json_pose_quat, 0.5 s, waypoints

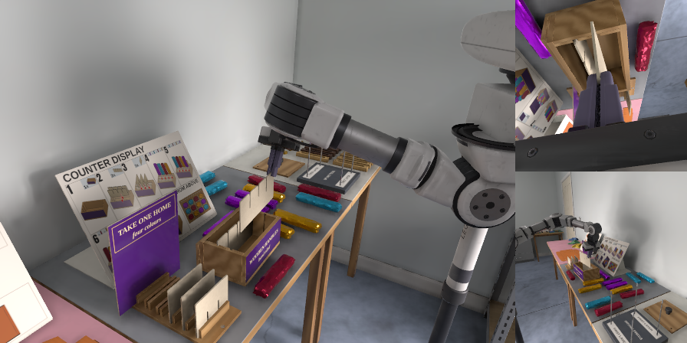R 592 -357 211, 20 40 -89, -90 44 -1, 2. Base. Camera 641 597 633, -1 -91 -40, -100 -1 3
{"arm": {"position": [0.592, -0.357, 0.211], "rotation": [0.198, -0.514, 0.826, 0.120], "gripper": 0.002}, "base": [0.000, 0.000, 0.000]}

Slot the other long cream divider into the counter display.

{"arm": {"position": [0.613, -0.316, 0.202], "rotation": [0.195, -0.513, 0.827, 0.122], "gripper": 0.000}}
